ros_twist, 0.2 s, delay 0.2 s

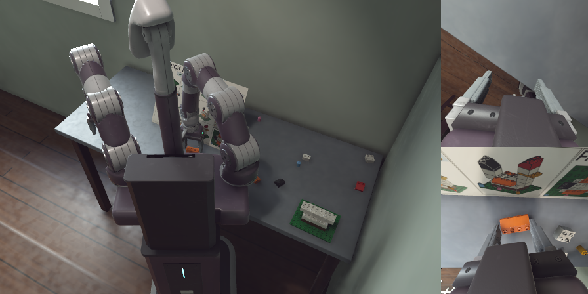R 358 -8 32, 0 -1 -100, -28 -96 0, 62. L 392 360 99, 0 0 -100, 0 -100 0, 94. Base. Camera -713 -119 1252, 66 -1 -75, -1 -100 0

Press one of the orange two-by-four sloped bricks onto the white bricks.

right_twist: {linear: {x: 0.000, y: 0.000, z: -0.005}, angular: {x: 0.00, y: 0.00, z: 0.00}}
right_gripper: {position: 0.046}
left_twist: {linear: {x: 0.000, y: 0.000, z: 0.000}, angular: {x: 0.00, y: 0.00, z: 0.00}}
left_gripper: {position: 0.094}
cmd_vel: {linear: {x: 0.000, y: 0.000}, angular: {z: 0.00}}
